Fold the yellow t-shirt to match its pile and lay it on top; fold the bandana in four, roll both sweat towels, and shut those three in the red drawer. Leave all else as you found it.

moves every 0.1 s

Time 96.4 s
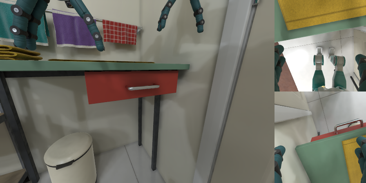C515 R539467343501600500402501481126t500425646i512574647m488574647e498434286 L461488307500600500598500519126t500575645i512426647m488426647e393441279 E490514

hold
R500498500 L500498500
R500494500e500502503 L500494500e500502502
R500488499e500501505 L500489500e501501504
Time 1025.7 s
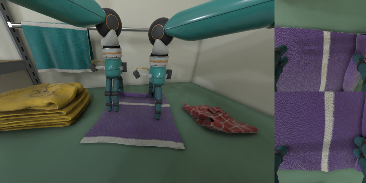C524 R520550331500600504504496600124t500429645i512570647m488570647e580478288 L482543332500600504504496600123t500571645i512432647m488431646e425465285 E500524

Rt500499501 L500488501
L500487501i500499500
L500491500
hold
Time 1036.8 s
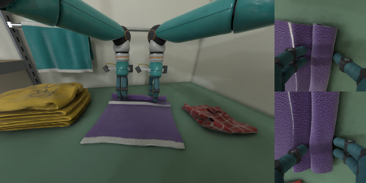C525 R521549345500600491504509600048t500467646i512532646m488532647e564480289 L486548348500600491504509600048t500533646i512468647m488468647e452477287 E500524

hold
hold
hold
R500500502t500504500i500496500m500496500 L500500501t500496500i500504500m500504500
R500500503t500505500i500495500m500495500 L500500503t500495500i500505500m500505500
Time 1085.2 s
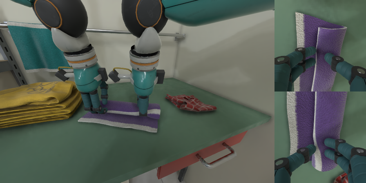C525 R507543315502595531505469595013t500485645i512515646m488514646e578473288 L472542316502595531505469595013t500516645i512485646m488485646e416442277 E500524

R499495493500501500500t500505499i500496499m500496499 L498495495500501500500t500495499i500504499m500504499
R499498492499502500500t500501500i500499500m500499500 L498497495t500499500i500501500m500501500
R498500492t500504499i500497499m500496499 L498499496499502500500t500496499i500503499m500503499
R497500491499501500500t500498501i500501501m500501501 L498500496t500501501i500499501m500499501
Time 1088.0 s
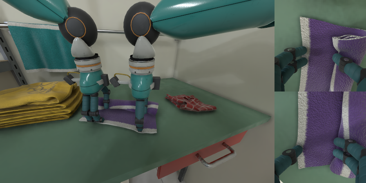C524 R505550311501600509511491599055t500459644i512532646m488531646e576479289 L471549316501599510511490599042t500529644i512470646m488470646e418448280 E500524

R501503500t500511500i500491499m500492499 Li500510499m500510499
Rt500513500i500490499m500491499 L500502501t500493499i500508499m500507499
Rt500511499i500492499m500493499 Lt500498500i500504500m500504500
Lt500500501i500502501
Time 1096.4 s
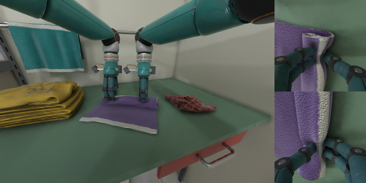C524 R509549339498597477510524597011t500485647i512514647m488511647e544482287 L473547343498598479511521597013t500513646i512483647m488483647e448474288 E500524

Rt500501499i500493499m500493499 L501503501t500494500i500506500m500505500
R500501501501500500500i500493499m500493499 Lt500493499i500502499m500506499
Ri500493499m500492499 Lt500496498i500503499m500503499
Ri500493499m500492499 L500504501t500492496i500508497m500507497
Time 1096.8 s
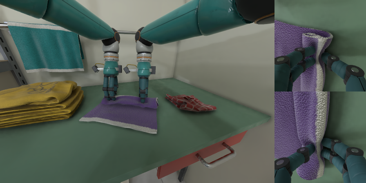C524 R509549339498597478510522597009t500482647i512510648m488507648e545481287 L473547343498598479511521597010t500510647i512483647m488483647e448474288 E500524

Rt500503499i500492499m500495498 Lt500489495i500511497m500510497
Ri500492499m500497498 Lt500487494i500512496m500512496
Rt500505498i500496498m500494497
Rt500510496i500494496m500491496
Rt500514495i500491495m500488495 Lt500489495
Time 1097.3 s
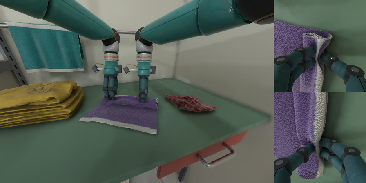C524 R509549339498597478510522597007t500482646i512506647m488505648e545482287 L473547343498598479511521597007t500509645i512484647m488484647e448474288 E500524

Rt500515495i500490495m500487495
Rt500514495
hold
R500502501502500500500 L500503501503500500500
R500501499506500499500 L500502500507500499500
R500500497510500499500 L500501498509500499500
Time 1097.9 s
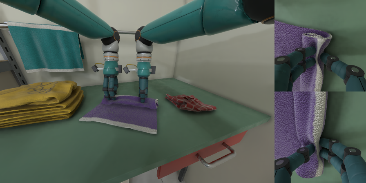C524 R508549339499598482510518598006t500482646i512506647m488505648e550481288 L473547343498599483511517598007t500509645i512485647m488485647e443471288 E500524

R500499496512500499500e538492504 L500500498511500499500
R501498495513500499500 L500499498512500498500m500510497
R500496495513500499500 L500497497513500498500
R500494495513500499500 L499495496514500498500e477475493
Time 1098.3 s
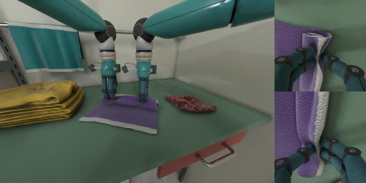C524 R508547338500600501510499599006t500483646i512506647m488506648e565477290 L473546342499600500511500599006t500509646i512486646m488485647e431461287 E500524

R499493495513500499500m500487494 L499492495514500498500e480474492
R499493494513500499500 L499492494513500498500e483477492
R499494492512500499500 L498494493511500498500
R499494491511500499500 L498494492511500498500
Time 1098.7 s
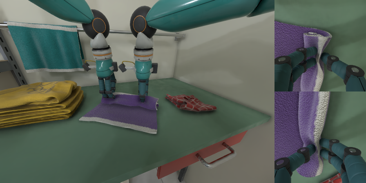C525 R508544335502598520510480597005t500484646i512506647m488506649e572474289 L473543340502598520511480597005t500509646i512487646m488486646e424451283 E500524

R498495491512500499500 L498494492512500498500
R498496491513500498500 L498496491513500498500
R498498490513500498500 L498498491513500499500
R499499490513500498500e501494500 L498499490513500499500
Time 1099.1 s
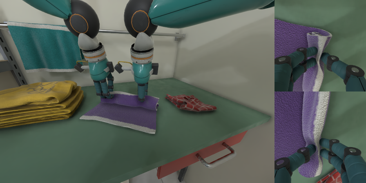C524 R507541332504592539509461592005t500484646i512506647m488506649e575471289 L472541336504592539510461592005t500509646i512487646m488487646e419444280 E500524

R499500490513500498500 L498499490513500498500e493494495
R498500490513500499500 L498501490513500498500
R497502490513500499500 L498502490513499498500
R498504490512500498500 L498503490513499498500
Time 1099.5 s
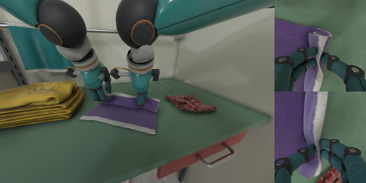C524 R507542328506582556509443582005t500484645i512506647m488506649e574471289 L471541332506583556509444582005t500509646i512488646m488487646e415445278 E500524

R498503490511500498500 L498503491511500498500
R498503490508500499500 L498503492508500499500
R498505491505500500500 L498504492506500499500
R499505492504500500500 L498505492504500499500
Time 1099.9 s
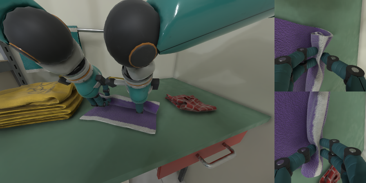C525 R506543324507575566508433574005t500484645i512507647m488506649e571473289 L471541328507574567508433574005t500509646i512488646m488487646e411450278 E500524

R498506491503500500500 L498506491502500500500
R498506491502500500500 L498506492502500500500
R499506491 L498507492
R499506491501500499500e494502501 L498506492501500500500
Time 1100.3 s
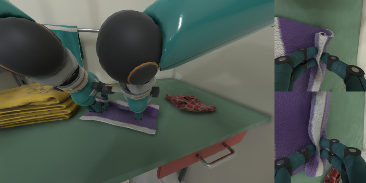C525 R505545320507572569508431572005t500484645i512507647m488506649e570476289 L470544325508572569508431572005t500509646i512488646m488487646e410453278 E500524

R498506492 L498506491
R498506493 L498506492
R499504495 L499503495
hold
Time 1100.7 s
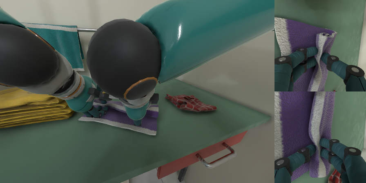C525 R504547317508572569507430571005t500484645i512507647m488506649e568477290 L470546322508572569508430571005t500509646i512488646m488487646e409455278 E500524

R500501499 L500501500
hold
R500501499499500500500
R500500497496500501500t500509497i500494497m500492495 L499500497497500501500t500492496i500505499m500506498
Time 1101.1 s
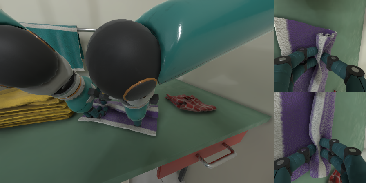C525 R504547317508572569507430572005t500484645i512507647m488506649e568477290 L470546322508572569508431572005t500509646i512488646m488487646e409455278 E500524

R500500494492500501500t500503498i500503498m500502497 L499499494492500501500t500501498i500499500m500501499
R500500495488500501500t500499500i500509499m500510498 L499499496487500502500t500508499i500496500m500497500
R500499498484500501500t500498500i500509499m500510498 L499499499484500502500t500508500i500495501m500496501e511475498
R500497501482500502500t500497500i500508500m500509499 L501498500482500502500t500507501m500496501
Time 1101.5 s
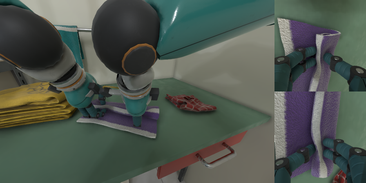C524 R504547315506583556508444582014t500483645i512514646m488514646e571475289 L469546320506583556509444582014t500516645i512484646m488485646e411448277 E500524

R500496501482500502500t500498500m500505500 L501496500482500503500t500504500m500498500
R500496501482500502500m500501500 L501495500482500503500t500501500
R500496501484500502500m500501500e505494499 L501495501484500502500
R500498500491500501500t500504499i500497500m500498500 L500498500491500500500t500499500
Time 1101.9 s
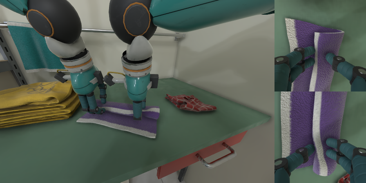C525 R504546314504595532510468594020t500481645i512519646m488518646e574473289 L469544319503594533510467594019t500519645i512483647m488483647e418439277 E500524

R500500500t500507498i500494499m500495499 L500501499
Rt500508497i500493498m500494498 L499503499500500500500
R500501500501500500500m500496499
Rt500502500i500498500m500498500
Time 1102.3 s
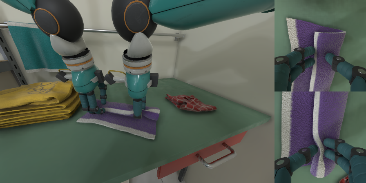C525 R504546314503595530510469595009t500488643i512514645m488514645e574473289 L469545319504595531510469595018t500518645i512483647m488483647e418439277 E500524

Rt500499501i500500501m500500501
Rt500498501
Rt500499501
R500500501t500499501
R500500503 L500500502 B498501499
R500500506 L500500505500499500500 B495502497
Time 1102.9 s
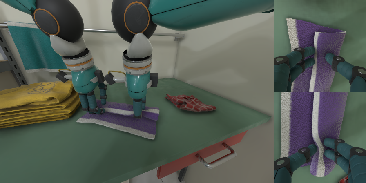C525 R504546315504595531510469595012t500485645i512514646m488515646e574473289 L469545319503595531510469595018t500518645i512483647m488483647e418439277 E500524

R499500507500499500500 L499500506 B492503495
R498500508 L499499508500499500500 B490504494
R498500511500499500500 L499499510500499500500 B488505493
R498500513500498500500 L498500511500498500500 B487505493
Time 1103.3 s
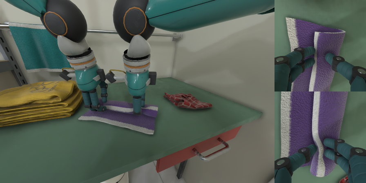C525 R504546319503595531509469595012t500485645i512514646m488515646e573473289 L469545323503595530509469595018t500518645i512483647m488483647e418440277 E500524

R499500513 L498500511 B487505492
R499500513500499500500 L499500511500498500500 B487505492
R498500513500498500500 L498501512 B487505492
R498500512 L498501510500499500500 B488505493
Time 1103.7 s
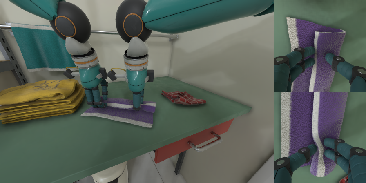C525 R503546325503595530506469595012t500485645i512514646m488515646e572474289 L468545328502595530506470595018t500518645i512483647m488483647e419442278 E500524

R499500510 L499500508501499500500 B490504494
R499500508500499500500 L499500507 B492503495
R499501506 L500500506500499500500 B495502497
R500501504
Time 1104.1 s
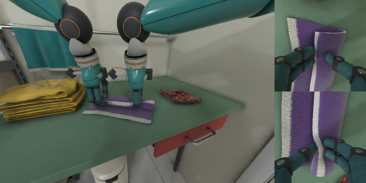C524 R502546328502595531505469595012t500485645i512514646m488515646e571474290 L467545331502595531505469595018t500518645i512483647m488483647e419443279 E500524

hold
hold
hold
hold
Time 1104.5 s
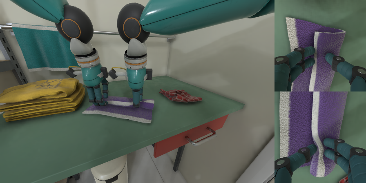C525 R502546329502595531505469595012t500485645i512514646m488515646e571474289 L467545331501595531505469595018t500518645i512483647m488483647e419443279 E500524

R500494497i500501500m500501500 L499494497t500504500i500496500m500496500
R499489495t500497500i500503500m500503500 L499489495t500510500i500490500m500490500
R499485496t500491500i500509500m500508500 L500485496m500491500
R500485498t500488500i500511500m500511500 L500485498
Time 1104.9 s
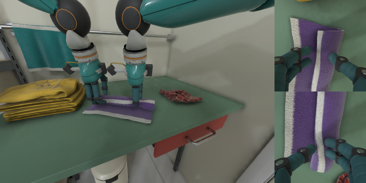C525 R502542327502595531505469595019t500482645i512518646m488518646e571472289 L467541330502595531505469595034t500526645i512475647m488475647e418440277 E500524

R501486500498500500500t500490500i500509500 L499486501498500500500
R500488501496501500500 L500489501496501501500
R500493502492502501500 L500494502492502501500
R500498501489503501500i500501500 L500498504489503501500
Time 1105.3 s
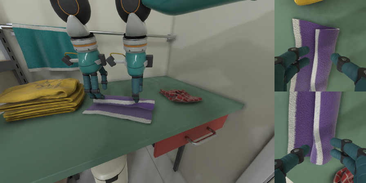C524 R502537327502597524506476597037t500472645i512526646m488527646e571470289 L467536330501597525506475597038t500528645i512473647m488473647e417439277 E500524

R500500502487503501500 L500501505487503502500
R500500502487503502500 L500501505487503502500
R501500502488503502500 L500500507487503501500
R501500504488503501500 L500501508488503501500e515515509
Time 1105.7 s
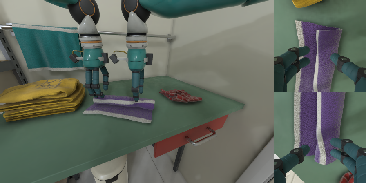C525 R502537327500600505511495599038t500472645i512527646m488527646e568472290 L467536332500600505511495599038t500528645i512473647m488473647e420446280 E500524

R501501509490502501500 L501502511491502501500e518514509
R502503513493501501500 L502503514493501501500
R502504515495500501500 L502505515494500501500
R502503515496500500500 L502504514496500501500
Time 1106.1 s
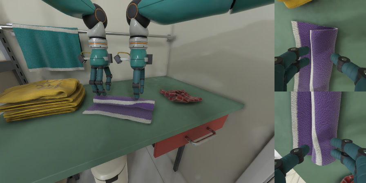C525 R503538332499600493513507599038t500472645i512527646m488527646e562474290 L468537337499600493513507599038t500528645i512473647m488473647e428454284 E500524

R501501510498500500500 L501502508
hold
R500500500 L500500500500500500500
hold
